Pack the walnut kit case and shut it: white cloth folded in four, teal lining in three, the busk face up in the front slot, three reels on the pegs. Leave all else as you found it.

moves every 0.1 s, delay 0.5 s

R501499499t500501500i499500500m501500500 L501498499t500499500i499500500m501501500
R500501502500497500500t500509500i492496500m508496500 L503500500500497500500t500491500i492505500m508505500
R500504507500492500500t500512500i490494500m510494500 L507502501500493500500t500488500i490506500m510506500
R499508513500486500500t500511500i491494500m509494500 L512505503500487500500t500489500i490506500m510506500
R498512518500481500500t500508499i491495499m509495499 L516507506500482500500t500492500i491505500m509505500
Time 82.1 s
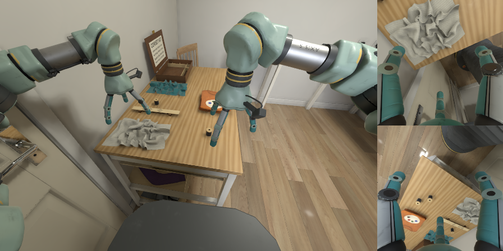C543 R530575331500600500401500512142t500418647i571541647m429541647e594529305 L440582363500600500599500488142t500582647i571459647m429459647e393533311

R498514521501478500500t500506500i491495500m509495500 L519508507500478500500t500494500i490506500m510505500
R498515522501477500500t500505500i491495500m509495500 L521509508500477500500t500495500i490506500m510505500
R498515522501477500500t500506500i490494500m510494500 L521509507500476500500t500495500i490505500m510505500
R497515522501477500500t500507500i490494500m510494500 L521509508501476500500t500493500i490506500m510506500
R497514522501476500500t500508500i490494500m510494500 L521510507501476500500t500492500i490506500m510506500
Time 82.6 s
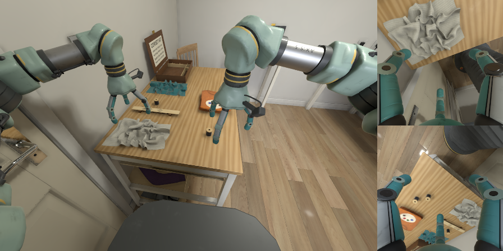C543 R529578336500600499400500499120t500432647i559534647m441534647e592530306 L443584365500600500600500501121t500569647i559466647m441466647e396534313

R498514522501476500500t500508500i490494500m510494500 L521509508501477500500t500492500i490506500m510506500
R498514523501476500500t500508500i490494500m510494500 L521509508500477500500t500492500i490506500m510506500
R498515522501477500500t500508500i490494500m510494500 L520509508500476500500t500492500i490506500m510506500
R497515523501477500500t500508500i489494500m511494500 L521510507500476500500t500491500i489506500m510506500
R497515522501477500500t500511500i489494500m511494500 L520509507500476500500t500489500i489506500m511506500
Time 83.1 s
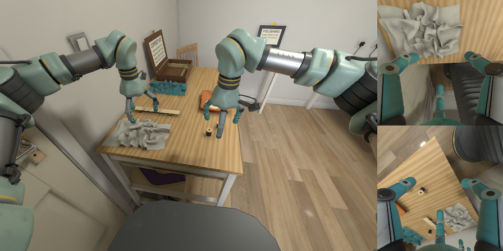C543 R528585347500600500408500461089t500443647i543525647m457525647e588532309 L453589369500600500592500539088t500557647i543475647m457475647e403538318

R497514522501476500500t500512500i495497500m505497500 L521509507500477500500t500488500i495503500m505503500
R498514522501476500500t500512500i495497500m505497500 L520509507500477500500t500488500i496503500m505503500
R498514522501476500500t500512500 L520509508501477501500t500487500
R497515522501477500500t500504499i492495498m508495498 L520510508501476501500t500495499i492505498m508505498
R497515522500477500500t500513496i482489492m518489492 L521509508501476500500t500487495i481510492m518511492
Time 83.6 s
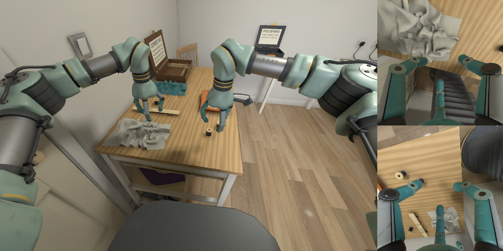C543 R527591356500600500424500435060t500454647i530517647m470517647e582534311 L460593372500600500575500566060t500546647i529483647m470483647e410542323

R497515523501477500500t500503499i497498499m503498499 L521509507500476500500t500496499i496502499m504502499
R498514523501476500500t500502501i505503502m495503502 L521509507500477500500t500499501i505497502m495497502e527516508
R497514522501476500500 L520509507500477500500i511494504m489494504e526515507
R498514521501477500500 L520510507500476500500m493496502
R498513520501478500500 L520509508501476500500
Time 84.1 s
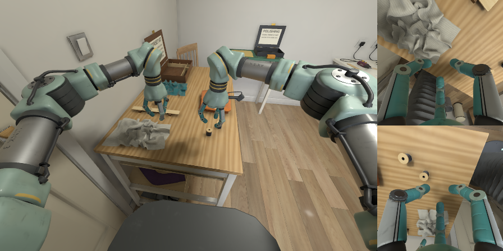C543 R525598366500600501452501412035t500469646i520511645m480511645e574537314 L469598376500600500548500588034t500530646i520489645m480489645e419546326

R498512517501481500500 L520510507501476500500
R498509513501485500500 L521510507501477500500
R499504508501491500500 L520509507500478500500
L518508506500480500500
L515506505500483500500
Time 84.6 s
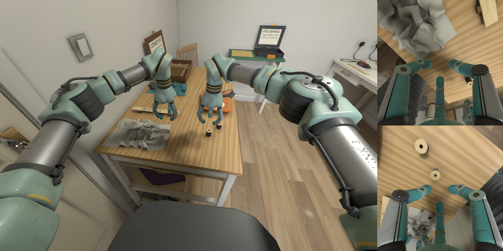C543 R524607377499600501487501401040t500471647i524514647m476514647e564542316 L478604380500600500511500599041t500529647i525486647m475486647e429553329

L512504503501486500500
R501499497500500500500 L508502501500491500500
L504501500
hold
hold
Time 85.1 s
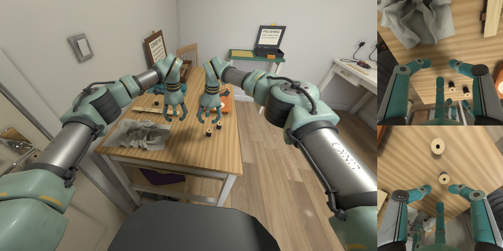C543 R524609380499600502498502400041t500471647i524514647m476514647e558545317 L486608383500600499481500598041t500529647i525486647m475486647e439556330

hold
hold
hold
L500498498
R501498496 L500497497
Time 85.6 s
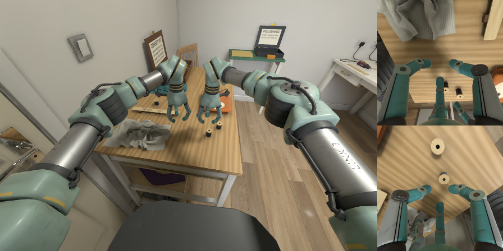C543 R524609380499600501498501400041t500471647i524514647m476514647e558545317 L488609384500600499475501597041t500529647i525486647m475486647e442556330

R501497496 L500496497
hold
hold
L500499498
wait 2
B500497502
B501492507
B502485515
B503477522
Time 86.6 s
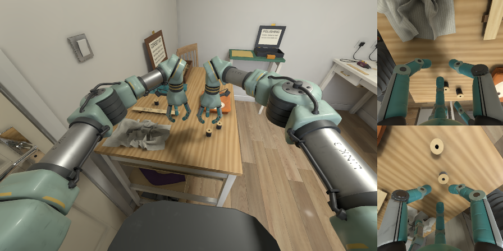C543 R524608380499600501498501400041t500471647i524514647m476514647e559545317 L487608384500600499475501597041t500529647i525486647m475486647e442556330

B504470528
B505463533
B506457539
B507451545
B509446551
B510440556
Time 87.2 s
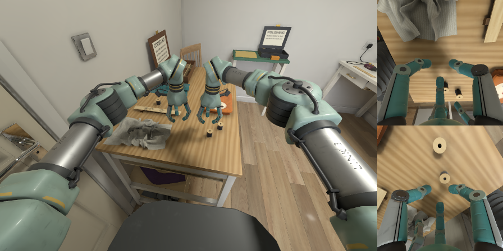C543 R524608380500600501498501400041t500471647i524514647m476514647e561545318 L488608384500600499475501597041t500529647i525486647m475486647e444556329

B510436559
B511432562
B512429565
B513427569
B513425570
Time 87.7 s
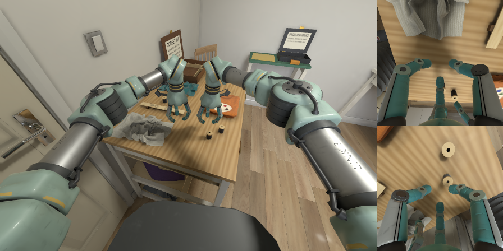C543 R524608380499600501498501400041t500471647i524514647m476514647e560545317 L488608384500600499475501597041t500529647i525486647m475486647e442556330

B513424571
B513424571
R501499498 B513424571
B513425570
B513427568
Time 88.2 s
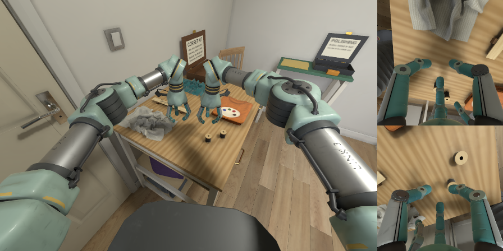C543 R524608380499600501498501400041t500471647i524514647m476514647e560545319 L487608384500600499475501597041t500529647i525486647m475486647e443556329

B512429566
L499499499 B511432563
B510436560
B510441555
B509445551
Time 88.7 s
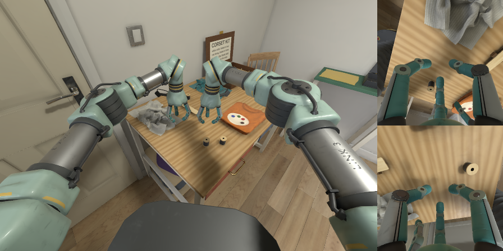C543 R524608380499600501498501400041t500471647i524514647m476514647e560545319 L487608384500600499475501597041t500529647i525486647m475486647e443556329

B508450546
B506456540
B505463534
B504470528
B503477522
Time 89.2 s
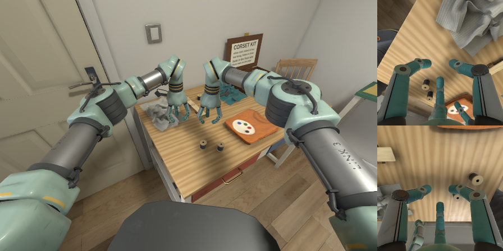C543 R524608380499600501498501400041t500471647i524514647m476514647e559545319 L487608384500600499475500597041t500529647i525486647m475486647e442556330

B502484515
B501491508
B502495506
B506490512
B514480526
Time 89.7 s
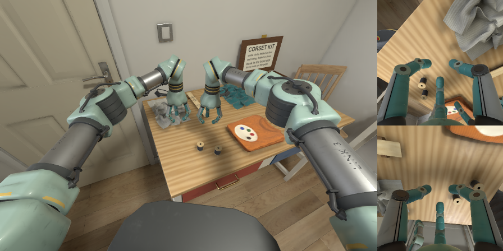C543 R523608380499600501498501400041t500471647i524514647m476514647e558545317 L487608384500600499475501597041t500529647i525486647m475486647e441556330

B522468540
L506500501500500501500 B528459551
B533452560
B537447567
B540445570
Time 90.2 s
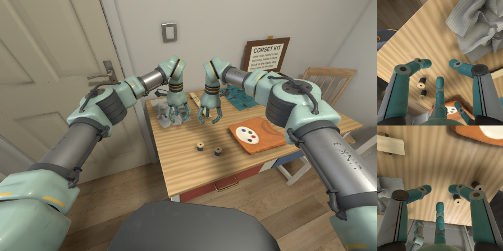C543 R524608380500600502498502400041t500471647i524514647m476514647e561545318 L488608384501600500475500597041t500529647i525486647m475486647e444556331

B539446569
B537450566
B533454559
B527461549
B520470537
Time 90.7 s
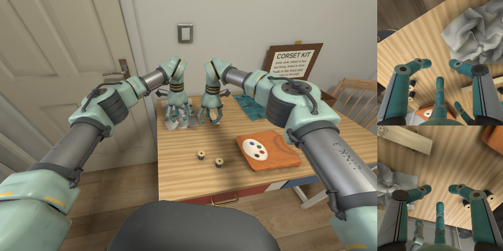C543 R524608380499600501498501400041t500471647i524514647m476514647e558545318 L487608384500600500475500597041t500529647i525486647m475486647e442556331

B512481524
hold
hold
hold
L499499498
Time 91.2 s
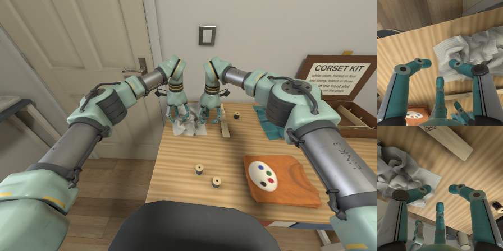C543 R523609379499600501498501400041t500471647i524514647m476514647e558544316 L487608383499600499475500597041t500529647i525486647m475486647e440556329

hold
hold
hold
hold
hold
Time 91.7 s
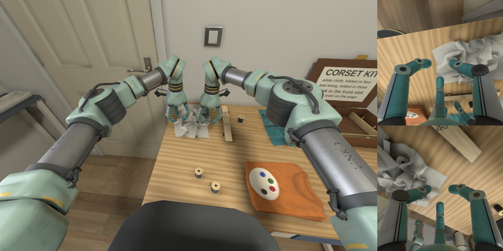C543 R524608380499600502498502400041t500471647i524514647m476514647e560544317 L487608384500600500475500597041t500529647i525486647m475486647e442556330

hold
hold
hold
R500501498 L500501498500499500500t500499500i499500500
R498510498 L500510498500495500500t500494498i493504498m507504498
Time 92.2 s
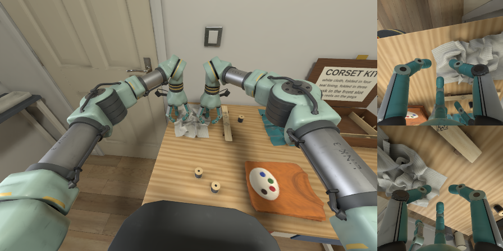C543 R524608380499600501498501400041t500471647i524514647m476514647e559545317 L487608383500600500475500597041t500529647i525486647m475486647e441556330

R495521497501499500500 L500521498500490500500t500497500i498501500m502501500
R493532497 L500531499501485500500t500494498i492505497m508505497
R493536498502498500500 L501536500501483500500t500501500i500500501m500500501
R494537498 L501537499501486500500t500501501i502499501m499499501
R496535499 L500535498500491500500
R498532498 L500531498t500501501
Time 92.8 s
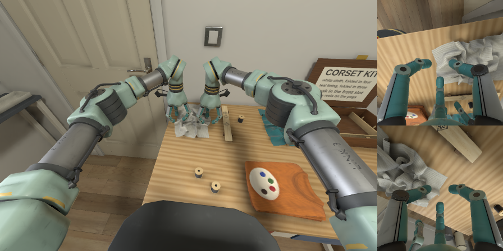C543 R523612380499600502499502400041t500471647i524514647m476514647e558547317 L487611384500600499470501595033t500525646i521488646m479488646e441558330

R499527498 L500526498
R500518498 L500518499m499500500
R501510498 L500510498
R501505498 L500504498
R501503498 L501503498
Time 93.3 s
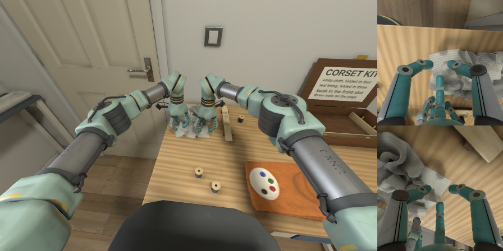C543 R520627380499600503500503400041t500471647i524514647m476514647e556556317 L487627384500600500454500589035t500526647i522487647m478487647e443568329

R501503498 L500503498
Ri501501500m499501500 L500503499
L500504499
Ri502501500
R500502498
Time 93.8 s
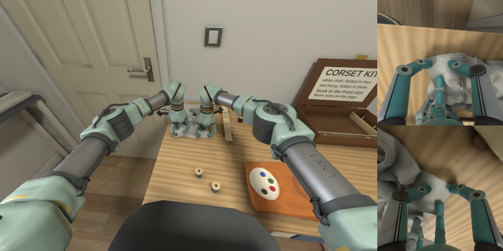C543 R520633380499600503500503400041t500471647i524514647m475514647e555560317 L487633384500600500454500589036t500526647i523487647m478487647e443572328

Ri502501501 L500503499
Li499500500
Lt500501500
hold
L500503498
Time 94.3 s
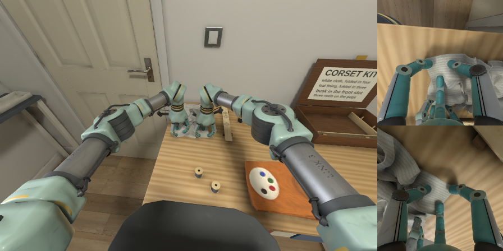C543 R520633381499600503500503400041t500471647i525514646m475514646e554561318 L488633384500600500454500589036t500526647i523487646m478487646e444572329

Ri502501502 Lm499500501
Li500500501
Rt500505500i498499501m503499501 Lt500496501i496502501m503502501
Ri496498500m504498500 Lt500496500
Rt500505500i496498500m504498500 Lt500495500i496502500m504502500
Rt500505500i496498500m504498500 Lt500494500i495503500m505503500
Rt500505500i496498500m504498500 L499503499i495502500
Rt500505500 Lt500495500i496502500m504502500
R501501498t500505500i497498501m503498501 Lt500495500i496502500m504503500
Rt500505500i497498501m503498501 L500502498t500495500i496503500m504503500
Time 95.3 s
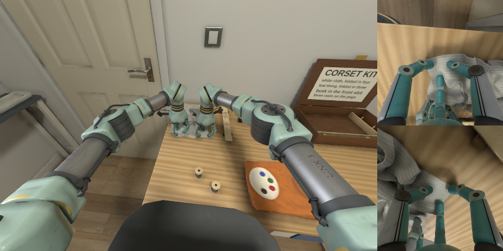C543 R520633381499600503500503400034t500476647i522513646m478513646e554560318 L488633384500600500454500589028t500522647i519489647m481489647e444572329

Rt500505500i497498501m503498501 Lt500495500i496502500m504502500
R501502498t500505500i496498500m504498500 Lt500495500i496502500m504502500
Rt500505500i496498500m504498500 L499503498t500495500i496502500m504502500
Rt500505500i496498500m504498500 Lt500495500i496502500m504502500
Rt500505500i497498501m504498501 Lt500495500i496503500m504502500
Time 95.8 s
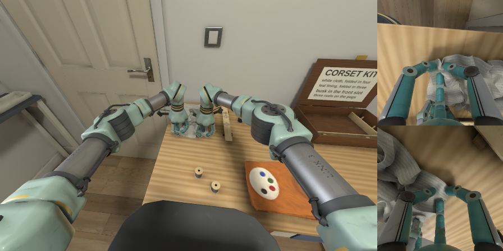C543 R520633381499600503500503400021t500483647i517510646m483510647e554560318 L488633384500600500454500589014t500514646i513492646m487492646e444572329

Rt500505500i497498501 Li500501500m505503500
Rt500505499i496498500m504498500 Lt500500499
Rt500506500i496498500m505497500 L500503498t500496498i497502498m503502498
Ri499500500 Lt500490495i488507493m510506493
Rm505497500 Lt500484492i480511488m517510488
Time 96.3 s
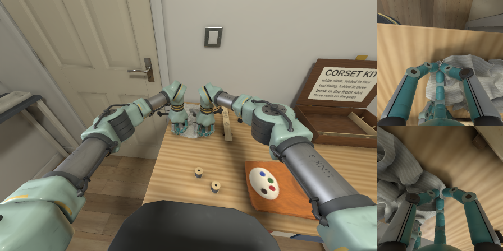C543 R520633381499600503500503400008t500491647i511507646m488507646e554560318 L488633384500600500454500589006t500509647i510494647m490494647e444572329

Rt500501498m506497499 Lt500481490i477513485m521512485
Rt500504497i497497498m503498498 L500503498t500482490
R501502498t500511494i489493494m510494493
R501502498t500517491i481489489m517491488
Rt500520489i478487485m521488485
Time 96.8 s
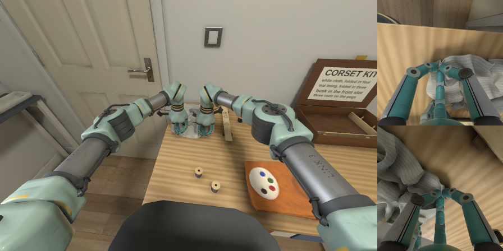C543 R520632381499600504500504400002t500495648i510507648m492505648e554560318 L488633384500600500454500589003t500508647i510494647m492495647e444572329

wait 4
R501496497 L500497498
R501490497 L500491498
R501483497 L499484498e499487502
R501478497501501500500 L499479498501502500500e496483502
R503475497502502500500 L497474498503505500500e493483503
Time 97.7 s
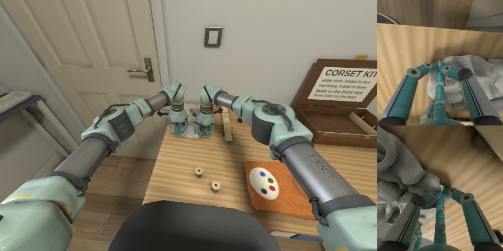C543 R520633381499600504500504400000t500496647i510507647m494504647e554560318 L488633384500600500454500589003t500507647i509493647m492495647e444572329

R504472497503504500500 L496472498504507500500
R505465496504504500500 L495465498506508500500
R506457497505504500500 L495457498506508500500
R507449496507503499500 L494449498507506500500
R507446496508503499500 L494445498508505500500
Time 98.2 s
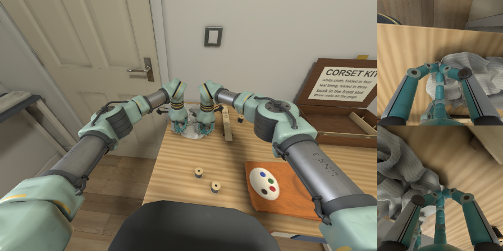C543 R521627380499600504499504400000t500496647i510507647m493504647e557556317 L487627384500600501456499590002t500507647i509493647m492495647e441567329

R508443496509503499500 L493443498509506500500
R509441496509504499500 L491441499511508500500
R510438496510504499500 L491438499512508500500
R509435496511504499500 L491436499512507500500
R508433496512502499500 L492434498512505499500
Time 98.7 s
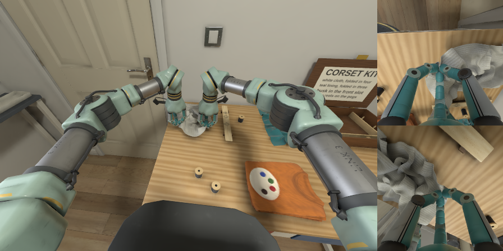C543 R523611380500599511495511401000t500496647i510507647m493504647e566544316 L485611384500600509465492593002t500507647i508493647m492495647e433557329

R507433496512501499500 L493433498512504499500
R507433496511501499500 L493432498512502499500e492469493
R507433497511501499500 L494432499512501499500
R506432497511500499500 L495432498512500499500
R505432497511500499500 L496432498511500499500
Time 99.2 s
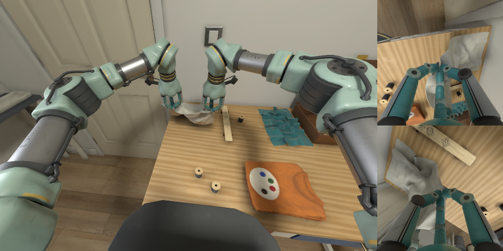C543 R527582379503596528489528405000t500496647i510507647m493504647e574527312 L481583385503596527475474593002t500507647i508493647m492495647e425542327

R504432496511500499500 L497432497511500499500
R503433494511500499500 L497433495510500499500
R500439486509500499500 L496438487509500499500
R497446478507500499500 L494445479507500499500
R495454471505500499500 L492454471506500499500
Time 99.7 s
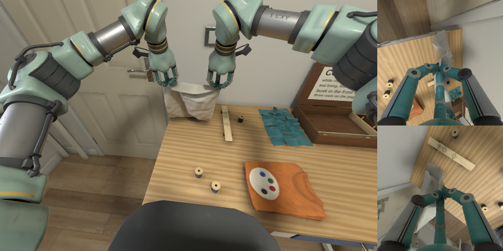C543 R529557379505591542489542410000t500496647i510507647m494504647e577511304 L479557385505591542476460588002t500507647i508493646m492495647e421528323

R494460467505500499500 L491460467505500500500
R494464465504500499500 L491464465504500500500
R493467462503500500500 L491467463503500500500
R491472455 L490472456
R489479447 L487479447
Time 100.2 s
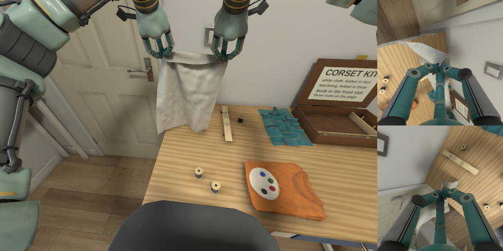C543 R529531375506584554490554416000t500496647i510507647m494504647e576497296 L477531381506584554475449582002t500507647i508493646m492495647e419513317

R487488439499500500500e507485481 L486487439499500500500e477490481
R486493436498500500500e506487483 L485493436497499500500e477493482
R486497438497500500500 L485497438e479493482
R488498443497500500500 L487498443496500501500e480490479
R490499450497500500500 L489499450e483490480
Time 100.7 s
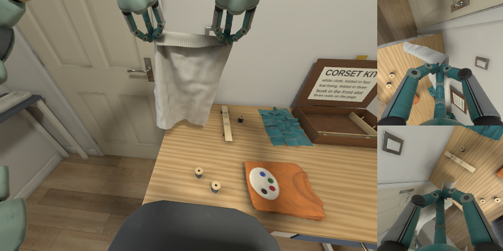C543 R525516357506581558490558419000t500496647i510507647m494504647e578488286 L472516363507581558475445580002t500507647i508493646m492495647e411505309

R491499456497500500500 L490499455497500500500
R492499461 L492499461497500500500
R493499465498500500500 L492499465
R494499470498500500500 L494498470
R495499475 L495498475
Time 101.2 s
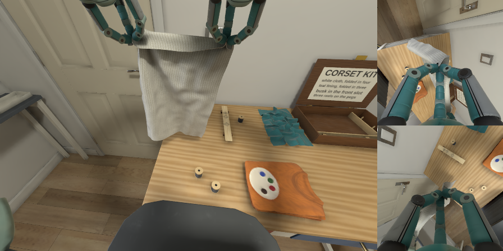C543 R519514332506583556491556418000t500496647i510507647m494504647e581482279 L466515338506583556475447581002t500507647i508493646m492495647e402501301

R497499482 L497498482499500501500
R498499488 L499499488
R500499493499500500500
L501499497
hold
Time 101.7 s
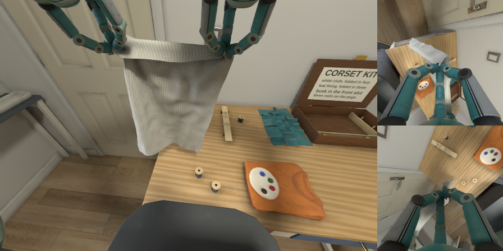C543 R516514319506584554491554416000t500496647i510507647m494504647e580479275 L462515325506584554475449582002t500507647i508493646m492495647e397499295

hold
hold
hold
hold
hold
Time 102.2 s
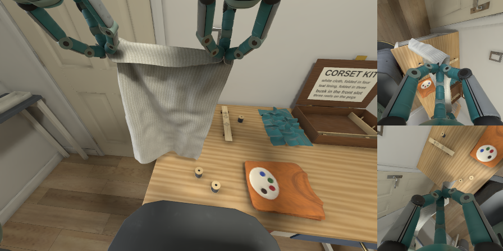C543 R515514315506585553490553416000t500496647i510507647m494504647e579478274 L461515322506585553475450583002t500507647i508493646m492495647e397498294

B500499500
B500495500
L502499498 B499490500
L504498498500500500500 B499483500
B498477500
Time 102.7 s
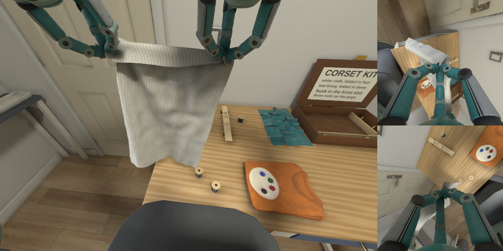C543 R515514315506585552490553416000t500496647i510507647m494504647e579478274 L461515322506585553475450583002t500507647i508493646m492495647e397498294

B498471500
B497466500
B497460500
B497454500
B497450500
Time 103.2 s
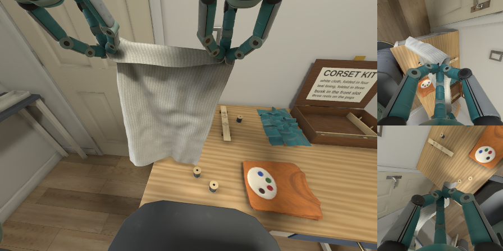C543 R516514315507585552491553416000t500496647i510507647m494504647e581478274 L462515321506585553475450583002t500507647i508493646m492495647e399498294

B496445500
B496441500
B496437500
B496433500
B495430500
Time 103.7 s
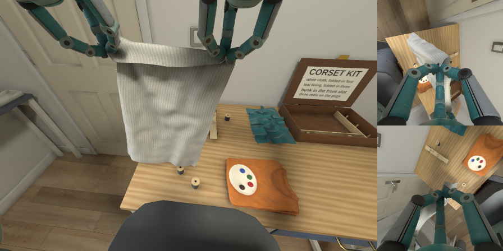C543 R515514315507585552491553416000t500496647i510507647m494504647e580478274 L462515321506585553475450583002t500507647i508493646m492495647e398498295

B495428500
B494426500
B494423500
B494422500
B495421500
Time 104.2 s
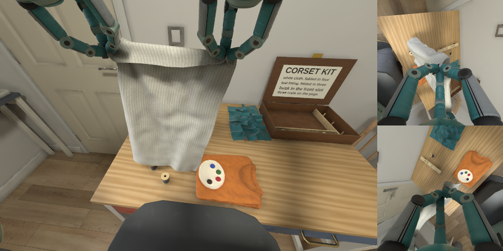C543 R515514315507585552490553416000t500496647i510507647m494504647e580478274 L462515321506585553475450583002t500507647i508493646m491495647e398498294

B495421500
B495422500
B494423499
B494423499
B495425500
